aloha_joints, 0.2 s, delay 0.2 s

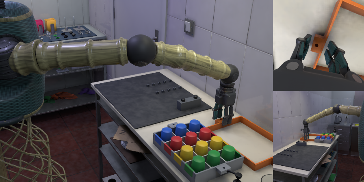R joints 101 24 44 51 -53 -66 1, 992 -317 44, -1 0 -100, 24 -97 -1, 52. Torso joints 688. Base. Camera 227 -1512 841, 25 87 -44, 96 -27 1
[1.756, 0.414, 0.768, 0.891, -0.930, -1.159, 0.018, 0.47, 0.688, 0.000, 0.000, 0.000]

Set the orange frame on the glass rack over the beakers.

[1.754, 0.413, 0.768, 0.890, -0.929, -1.156, 0.018, 0.11, 0.688, 0.000, 0.000, 0.000]
